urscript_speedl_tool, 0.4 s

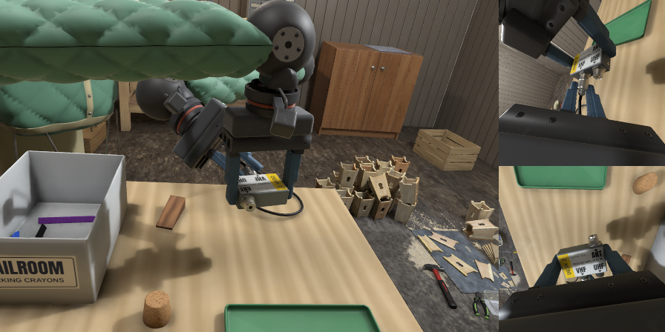R 43 265 454, 1 100 -3, -94 0 -33, 75. L 29 267 517, 77 38 -51, -53 82 -19, 17. Camera 372, 5 44 89, 99 -10 0

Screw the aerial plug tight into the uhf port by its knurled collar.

speedl(in_tool([0.000, 0.000, 0.000, 0.00, 0.00, 0.00]), a=5) # right
rq_move(111) # right
speedl(in_tool([0.000, 0.001, 0.000, -0.81, -0.01, -0.86]), a=5) # left
rq_move(231) # left
